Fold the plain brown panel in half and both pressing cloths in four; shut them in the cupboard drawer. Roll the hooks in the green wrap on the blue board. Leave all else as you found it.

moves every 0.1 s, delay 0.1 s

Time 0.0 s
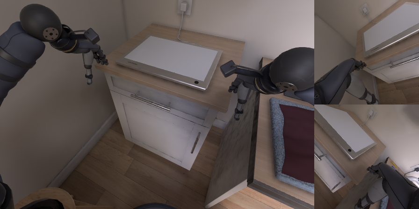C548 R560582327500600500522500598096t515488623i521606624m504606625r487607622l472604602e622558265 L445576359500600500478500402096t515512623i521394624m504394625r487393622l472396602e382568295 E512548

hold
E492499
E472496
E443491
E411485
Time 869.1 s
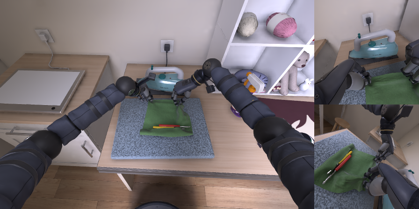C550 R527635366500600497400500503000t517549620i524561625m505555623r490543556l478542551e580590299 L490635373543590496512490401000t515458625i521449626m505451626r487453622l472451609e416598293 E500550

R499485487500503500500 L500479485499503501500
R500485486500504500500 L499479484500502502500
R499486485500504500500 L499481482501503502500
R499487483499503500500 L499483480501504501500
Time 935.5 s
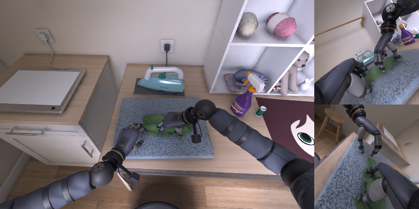C550 R513646330501600505402499521060t514510626i523590628m506581625r491540561l479540556e597605274 L483640323538577551477562425029t515475624i521431625m504431625r487430621l472428609e388609243 E500550

Ri500497499m500498499l500501498
Rt501505499i500499499m500500499r499501497l500501498
Rt501501499l500501498
Ri500500499m500499501
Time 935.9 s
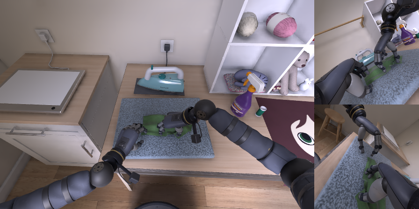C550 R513646330501600505402499521055t514513625i523588627m506580624r490540558l479541553e597605274 L483640323538577551477562425029t515475624i521431625m504431625r487430621l472428609e388609243 E500550

R501503500t501500499m500500501
Rt501499500i501499500m500502501r500500502l500500502
R502503500t501494500i501500500m500508501r500500506l500499504
R503502500t501496500i500496499m500504500l500499503
R504502500t501494500i500498499m500503500r500500503l501498504
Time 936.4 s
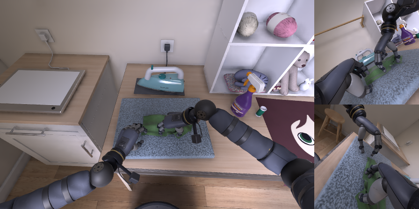C550 R513646330500600505402499521057t514513625i524588626m506583625r490540560l478541554e597605274 L483640323538577551477561425029t515475624i521431625m504431625r487430621l472428609e388609243 E500550

R504502500t501497500i500500499m500499500r500500504l501499504
R503502500t501501500i500499500
R503502500499501501500t501506500i500496501m500497500r500500501l500501500
R503502500t501512499i500493500m500494499r500500497l500500498
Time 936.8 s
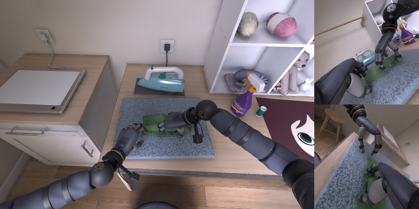C550 R515646330500600505402499521058t514512624i524586625m506585625r490540565l479539559e598605273 L483640323538577551477561425029t515475624i521431625m504431625r487430621l472428609e388609243 E500550

R503502500500500501500t502519497i499490499m500490498l501500497
R502502499t502521496i499490499m500490498r500500497l501501497
R502502500500500501500i500491499m500491499r500500497
R502501500t500507499i500493500m500494500l501501498
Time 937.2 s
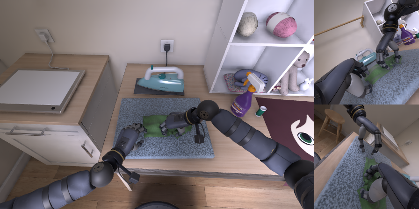C550 R515646330499600505402498521031t516529622i523576625m506575624r490540563l479539556e599604273 L483640323538577551477561425029t515475624i521431625m504431625r487430621l472428609e388609243 E500550

R503501500t499499501i500496500r500500498l500500498
R503501500t499496502m500500501
R503501500t499493502i500499500r500500502l500499502
R503501500499500500500t499490502i501500500m500502501r500500504l500500502
